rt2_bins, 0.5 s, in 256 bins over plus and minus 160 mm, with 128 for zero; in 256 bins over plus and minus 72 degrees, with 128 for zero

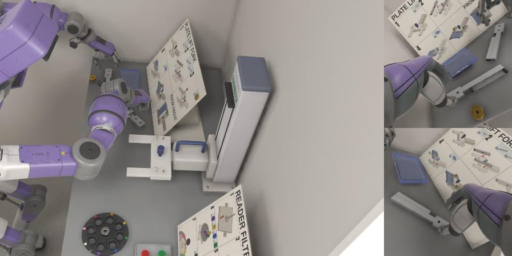R 505 250 858, 3 3 -100, 74 67 4, 44, tips 15 17 124, 24 76 125, 6 76 125, -10 40 66. L 376 488 858, 7 0 -100, -100 1 -7, 38, tips 15 -20 124, 24 -73 125, 7 -73 125, -10 -40 66. Base. Camera 503 -811 2026, 14 64 -76, 99 -5 14

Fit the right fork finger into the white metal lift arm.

0 128 128 128 128 128 128 138 128 128 128 128 128 128 128 128 128 128 128 128 130 128 108 128 128 127 153 128 128 128 128 128 128 128 128 128 128 128 128 128 128 128
